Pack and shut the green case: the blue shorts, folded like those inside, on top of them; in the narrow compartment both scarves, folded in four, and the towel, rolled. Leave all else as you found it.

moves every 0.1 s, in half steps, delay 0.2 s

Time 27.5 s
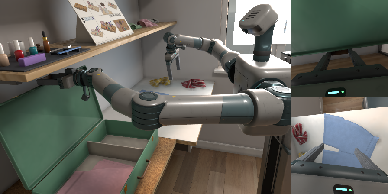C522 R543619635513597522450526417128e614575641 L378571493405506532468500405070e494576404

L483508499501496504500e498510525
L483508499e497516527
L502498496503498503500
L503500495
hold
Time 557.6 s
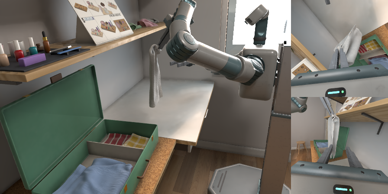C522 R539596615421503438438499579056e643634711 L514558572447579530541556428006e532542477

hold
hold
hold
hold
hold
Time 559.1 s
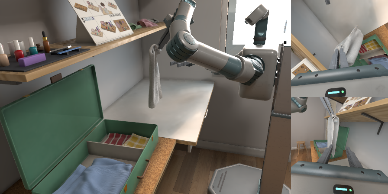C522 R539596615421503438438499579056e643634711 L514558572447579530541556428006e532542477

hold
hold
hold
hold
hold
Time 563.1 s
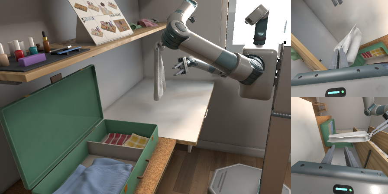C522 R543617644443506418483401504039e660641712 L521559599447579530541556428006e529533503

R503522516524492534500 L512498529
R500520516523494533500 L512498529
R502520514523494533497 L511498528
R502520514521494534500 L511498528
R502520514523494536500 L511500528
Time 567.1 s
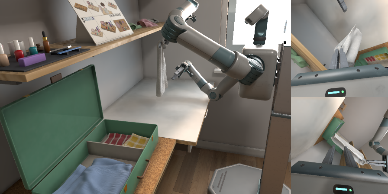C522 R543628652449506414544416468036e627671659 L527559616447579530541556428006e530529521

hold
hold
hold
hold
hold
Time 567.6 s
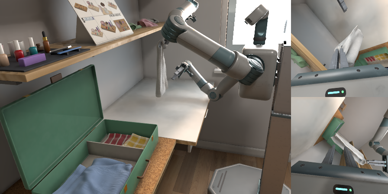C522 R543628652449506414544416468036e627671659 L527559616447579530541556428006e530529521

hold
hold
hold
hold
hold
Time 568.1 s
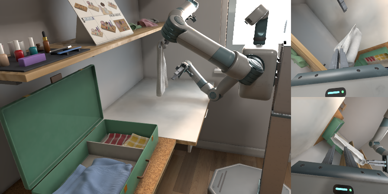C522 R543628652449506414544416467036e627671660 L527559616447579530541556428006e530529521

hold
hold
hold
hold
hold
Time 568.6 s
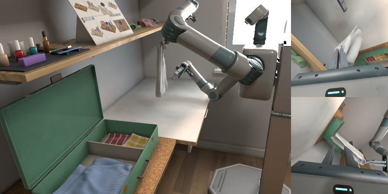C522 R543628652449506414544416467036e627671660 L527559616447579530541556428006e530529521

hold
hold
hold
hold
hold
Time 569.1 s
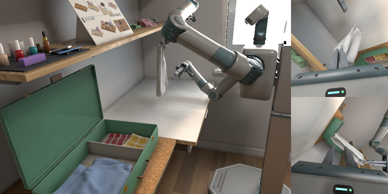C522 R543628652449506414544416467036e627671660 L527559616447579530541556428006e530529521

hold
hold
hold
hold
hold
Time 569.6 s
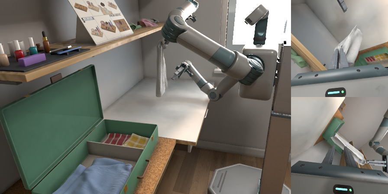C522 R543628652449506414544416467036e627671660 L527559616447579530541556428006e530529521

hold
R502498499497500497494e505498509
R502496499495500491500e511500516
R503496500491502484500e520500530
R503496500487502479500e528500539
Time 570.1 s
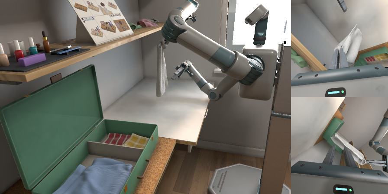C522 R543628652449506414543416468030e627671660 L527559616447579530541556428006e530529521

R503496500484502472500e533498545
R503498500481502469500e535496547
R503498500479502466500
R502498499477502464503
R502496499477502464500
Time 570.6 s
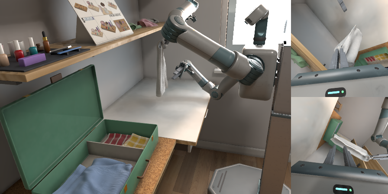C522 R543628652449507414528407476030e632671667 L527559616447579530541556428006e530529521

R502496499479502463500
R500496500479502463500
R502496499479502463500
R502496499479502463500
R502496499479502466500
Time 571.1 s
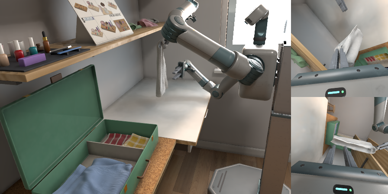C522 R543627652449507414503401490033e634671670 L527559616447579530541556428006e530529521

R502496499479502466500
R502498499479502466500
R502498499479502463500e496496501
R500498500479502463500
R499498498479502463500
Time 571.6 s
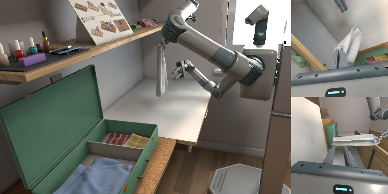C522 R543627652450507414478403505033e635670671 L527559616447579530541556428006e530529521

R499498498479502463500
R502498499479504463500
R502498499479504463500
R502498499480504464500
R500498497480502464500
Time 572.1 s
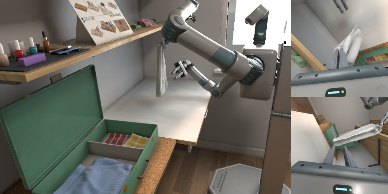C522 R543627652450507414454413519033e635670672 L527559616447579530541556428006e530529521

R502498499480502464500
R500498500479502463500e496496501
R500500500479502463500
R500500497477502464500
R500500497479502463500
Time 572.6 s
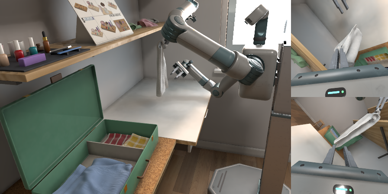C522 R542627652451507413435431531033e636669673 L527559616447579530541556428006e530529521

R500498497479502463497
R500498497479502463500
R500500497480502464500
R500500497480504464500
R500500497480504464500
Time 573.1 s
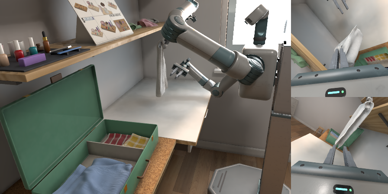C522 R542627652451507413421455541030e636669674 L527559616447579530541556428006e530529521

R500500497479504463500e497500500
R499500498477502464500
R499500498480502467500
R499500498482502470500
R500500497486502475500
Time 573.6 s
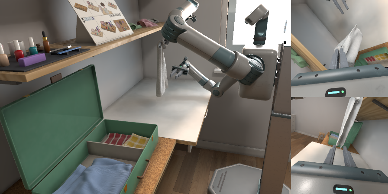C522 R542628652451507413414482547030e636669675 L527560616447579530541556428006e530529521

R502500499490502482500
R502500499494500490500
hold
R502498499
hold
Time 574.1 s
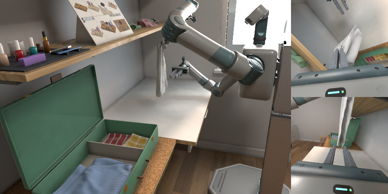C522 R541628652451507413413498549030e637669675 L527559616447579530541556428006e530529521

hold
hold
hold
Re515492524
Re537482553
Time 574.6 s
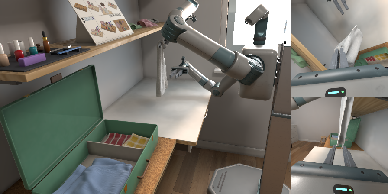C522 R541628652452507413412499548030e637669675 L527559616447579530541556428006e530529521

Re552470576
Re557460585
Re556452587
Re553446584
Re548442580
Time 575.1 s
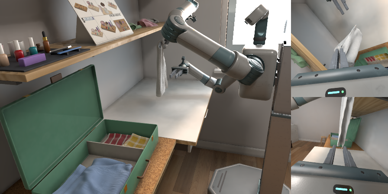C522 R541628652452507413412499548030e643665685 L527559616447579530541556428006e530529521

Re542438577
Re537434574
Re532430568
Re528428563
R503498497e523426557
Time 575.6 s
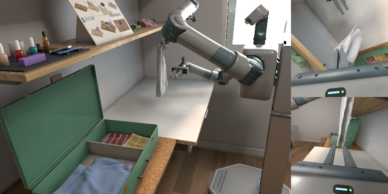C522 R541628652452507413412499548030e653654701 L527560616447579530541556428006e530529521

Re517426554
Re512426548
Re508428543
Re504428539
Re502428536
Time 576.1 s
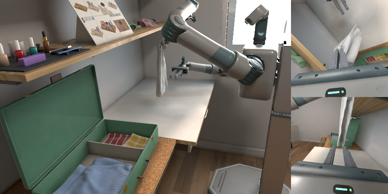C522 R541628652452506413412499548030e658639713 L527560616447579530541556428006e530529521

Re500428531
Re498436525
hold
R502500499
hold
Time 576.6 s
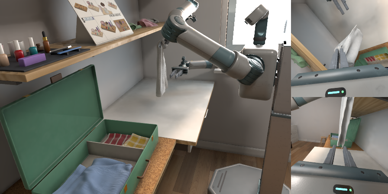C522 R541628652452506413412499548030e659625720 L527559616447579530541556428006e530529521

hold
R502498499
hold
hold
hold
hold
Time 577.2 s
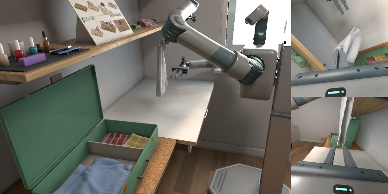C522 R542628652452507413412499548030e659622721 L527559616447579530541556428006e530529521

R499504490500502500500
R497510481
R494522468500504500500
R489528457500506500500
R484532445498508501500
R479532436498508501500
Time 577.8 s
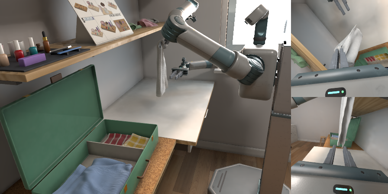C522 R541630649450507413413499550030e659623720 L527559616447579530541556428006e530529521

R475528431498508501500
R471522430498508501500
R466514429497508500500
R460508429e449516478
R456504430497504500500e442512476
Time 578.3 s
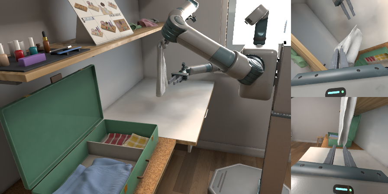C522 R536636637446505416416499554030e655629717 L527559616447579530541556428006e530529521

R454502431498502501500e438510474
R458502436
R462500443
R469498455
R479498463
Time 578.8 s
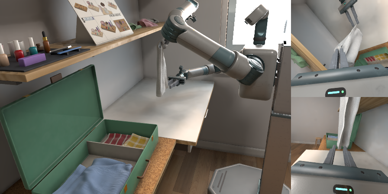C522 R527638624444504417417500556030e645632712 L527560616447579530541556428006e530529521

hold
R495498488
R499498496
hold
hold
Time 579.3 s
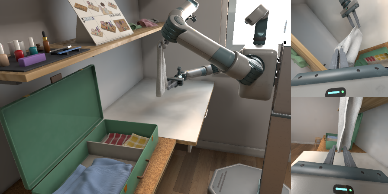C522 R524638619444504417417500556030e639633710 L527559616447579530541556428006e530529521

hold
R502498499500500500494
hold
R502498499500500500492
hold
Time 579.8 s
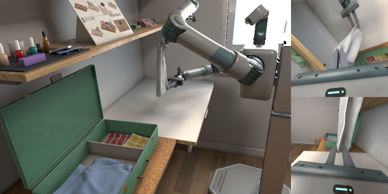C522 R524638618444504417417500556024e639633710 L527559616447579530541556428006e530529521

R502498499500500500493
hold
R502498499500500500497
hold
R502498499500500500497
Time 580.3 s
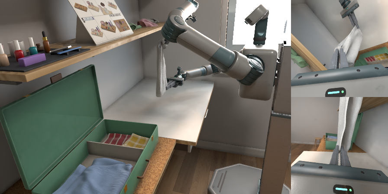C522 R524638618444504417417500556003e639633709 L527559616447579530541556428006e530529521

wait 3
R501500507 L500500500
R500502518 L494504502
R499508535503500500500 L490512506
R495512549 L482518510
R492514565504500499500 L476526512498500501500
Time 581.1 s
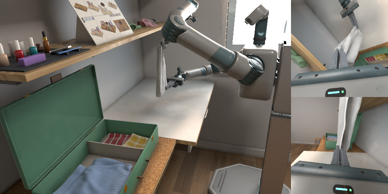C522 R523638619444504417417500556003e639633710 L526560616447579530541556428006e530529521

R489516573504500499500 L472530516
R487516580504500499500 L467534517
R487518583504500499500 L466536519
R487520583506500498500 L466538519500500503500
R485520581 L464540520
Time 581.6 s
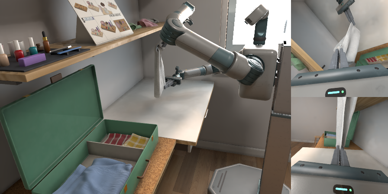C522 R521641632444506417417499556003e641633711 L521565619446579530541555427006e528532522

R485518581506502498500e489486502 L464542520e486526515
R484520582e484486500 L462544520498500501500
R481518582507500499500e479486497 L460546521498502501500
R481520582507500499500e474488494 L460546521497502503500
R480518581508500501500 L459548522497504503500
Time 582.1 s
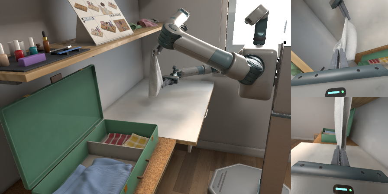C522 R518645649444509418417498556003e641631711 L514573624446579529541555427006e525538525

R480520581508500501500 L456550522497504503500
R480520581508500501500 L454554523497504503500
R480520581508500501500 L454556523
R479518574507500499500 L456554522498504504500
R482516565507500499500 L459548520
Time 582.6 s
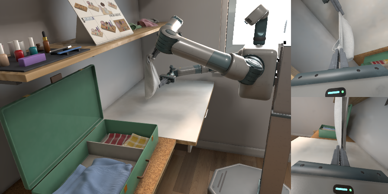C522 R514650665444513418417496556003e635629710 L505584628446579529539554426006e522544528

R485512553506500500500 L468538515500504503500
R490508540 L477528510498502501500
L485516505
R499500511
hold
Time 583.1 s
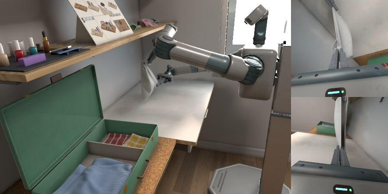C522 R510653678445516418417494555003e627626706 L497593633446579529537554424006e520551530

hold
hold
R502504499503500500500 L509504495
R503508500506500500500 L518512493497502500500e500502503
R506516500510500502500 L533524490495502497500e500502503
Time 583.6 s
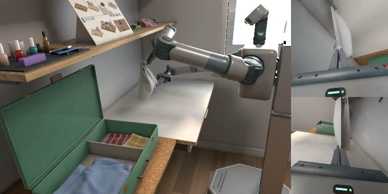C522 R509653679445517418417493555003e626626706 L496595633446579529537553424006e520552530

R507520502511498504500 L546532487492504494500
R510524502514498504500 L559542483491504492500
R511526501514498504500 L568550481489504491500
R511524498514498504500 L574554479490504488500
R513522497512498505500 L579552475490504488500
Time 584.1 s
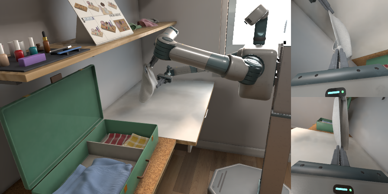C522 R510657680445520419417489554003e626626706 L502600632448581527538550422006e520553530

R516518497510498505500 L582546472488504486500e498510510
R517518496508498503500 L585544470488504486500e499508511
R517514496507498505500 L585542470488504486500e499508511
R519514494507498505500 L586542468491506487500e499512511
R519512494507498505500 L585544470491506487500
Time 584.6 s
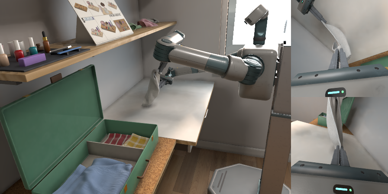C522 R512661680445525420416483552003e629627707 L517610628456587523539542418006e519555532

R519510494507498505500 L582544469491504487500
R517508496507498505500 L579548472488504486500
R516508494507498505500 L576552475488504486500
R516506494507498505500 L573558477490504488500
R516506491507498505500 L573562477491504487500
